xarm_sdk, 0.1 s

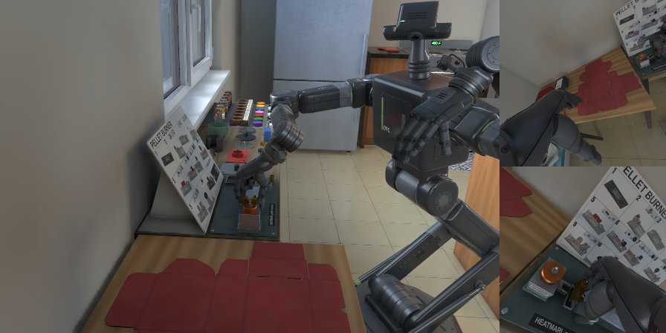R 574 15 64, -1 0 -100, 93 -36 -1, 24, tips 14 20 124, 14 72 125, 6 45 63, -10 43 56, -22 42 50. L 328 428 334, 0 0 -100, -100 0 0, 96, tips 15 12 123, 21 -106 124, 4 -106 125, -13 -107 122, -28 -104 102. Base. Camera 922 1155 630, -27 -89 -36, -96 28 2
right.set_servo_cartesian([573.7, 15.4, 64.4, -179.6, 0.3, 68.7])
right.set_gripper_position(212)
right.move_thumb(14.3, 19.6, 124.2)
right.move_index(14.1, 72.3, 125.0)
right.move_middle(6.1, 44.8, 63.0)
right.move_ring(-10.2, 43.2, 55.8)
right.move_little(-22.1, 41.7, 50.4)
left.set_servo_cartesian([328.5, 428.2, 333.7, 179.9, -0.1, -90.0])
left.set_gripper_position(850)
left.move_thumb(15.0, 12.0, 123.1)
left.move_index(21.1, -105.6, 124.2)
left.move_middle(4.0, -106.2, 125.3)
left.move_ring(-12.6, -106.9, 121.5)
left.move_little(-28.2, -104.4, 102.2)
base.move(0.0, 0.0, 0.0)

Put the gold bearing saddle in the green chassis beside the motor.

right.set_servo_cartesian([572.7, 14.9, 53.7, -179.5, 0.0, 68.9])
right.set_gripper_position(75)
right.move_thumb(16.1, 46.6, 117.2)
right.move_index(18.1, 46.7, 117.2)
right.move_middle(6.1, 44.8, 62.9)
right.move_ring(-10.3, 43.5, 55.7)
right.move_little(-21.5, 41.3, 50.8)
left.set_servo_cartesian([328.3, 428.5, 333.7, 180.0, -0.1, -90.0])
base.move(0.0, -0.1, 0.0)
